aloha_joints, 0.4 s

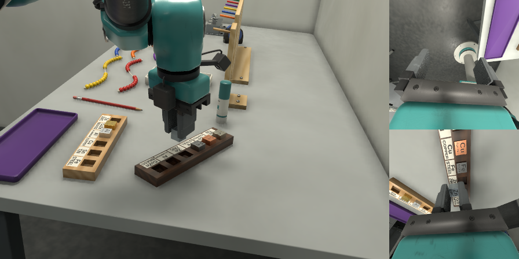R joints -18 59 74 -30 50 46, 774 -59 69, 14 -2 -99, -16 -99 -1, 19. L joints 3 31 90 -23 60 8, 644 391 202, 0 0 -100, 0 -100 0, 94. Camera 218 -356 384, 80 39 -45, 47 -88 8
[0.058, 0.538, 1.567, -0.404, 1.052, 0.147, 1.00, -0.308, 1.028, 1.293, -0.522, 0.865, 0.796, 0.20]

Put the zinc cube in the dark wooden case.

[0.058, 0.537, 1.568, -0.405, 1.052, 0.147, 1.00, -0.287, 1.028, 1.322, -0.546, 0.845, 0.846, 0.00]
